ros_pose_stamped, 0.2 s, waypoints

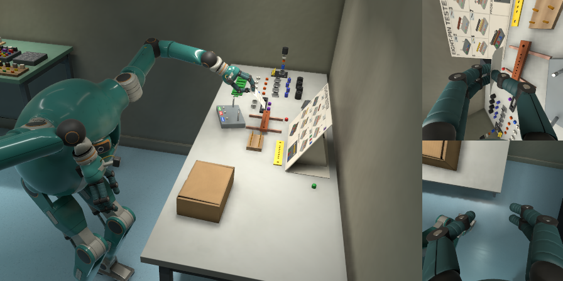R 440 -295 197, 32 16 -93, 46 -89 0, 60, tips 0 -40 145, 12 38 147, -12 38 147. L 503 601 202, 81 27 -53, -50 -16 -85, 0, tips 0 5 144, 12 -7 146, -12 -7 146. Base. Camera 1056 -942 943, -37 76 -53, 89 45 3
right_pose: {position: {x: 0.4395, y: -0.2954, z: 0.1971}, orientation: {x: -0.955, y: -0.233, z: -0.178, w: 0.042}}
right_gripper: {position: 0.0602}
right_thumb: {thumb_x: 0.0000, thumb_y: -0.0397, thumb_z: 0.1450}
right_index: {index_x: 0.0115, index_y: 0.0376, index_z: 0.1468}
right_middle: {middle_x: -0.0115, middle_y: 0.0376, middle_z: 0.1470}
left_pose: {position: {x: 0.5027, y: 0.6010, z: 0.2018}, orientation: {x: -0.708, y: 0.513, z: -0.283, w: 0.395}}
left_gripper: {position: 0.0000}
left_thumb: {thumb_x: 0.0000, thumb_y: 0.0046, thumb_z: 0.1438}
left_index: {index_x: 0.0115, index_y: -0.0072, index_z: 0.1459}
left_middle: {middle_x: -0.0115, middle_y: -0.0067, middle_z: 0.1460}
base: {forward: 0.0000, left: 0.0000, turn_left: 0.000}

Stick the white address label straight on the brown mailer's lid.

right_pose: {position: {x: 0.4604, y: -0.2649, z: 0.1917}, orientation: {x: -0.961, y: -0.220, z: -0.158, w: 0.053}}
right_gripper: {position: 0.0380}
right_thumb: {thumb_x: 0.0000, thumb_y: -0.0278, thumb_z: 0.1460}
right_index: {index_x: 0.0115, index_y: 0.0254, index_z: 0.1468}
right_middle: {middle_x: -0.0115, middle_y: 0.0254, middle_z: 0.1470}
left_pose: {position: {x: 0.5087, y: 0.5614, z: 0.2003}, orientation: {x: -0.706, y: 0.515, z: -0.284, w: 0.394}}
left_gripper: {position: 0.0002}
left_thumb: {thumb_x: 0.0000, thumb_y: -0.0096, thumb_z: 0.1367}
left_index: {index_x: 0.0115, index_y: 0.0116, index_z: 0.1359}
left_middle: {middle_x: -0.0115, middle_y: 0.0115, middle_z: 0.1365}
base: {forward: -0.0001, left: -0.0002, turn_left: 0.000}
